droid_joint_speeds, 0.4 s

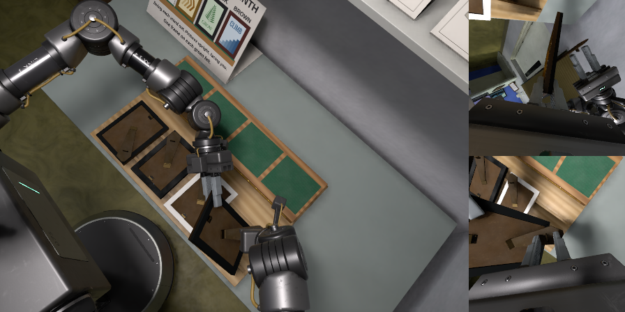R joints 126 52 -117 120 -65 20 -73, 471 -294 228, 9 25 -97, 80 -60 -8, 26. L joints 96 8 -107 89 -7 39 35, 435 -168 248, -47 -80 -36, 47 -58 67, 15. Torso joints 718. Base. Camera 309 -300 1108, 26 21 -94, 77 -63 8

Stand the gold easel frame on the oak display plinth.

[0.14, -0.20, 0.01, -0.04, -0.04, 0.17, -0.24, 0.76, 0.00, 0.41, 0.02, 0.26, -0.08, -0.13, 0.27, 1.00, -0.001, 0.000, 0.000, 0.000]
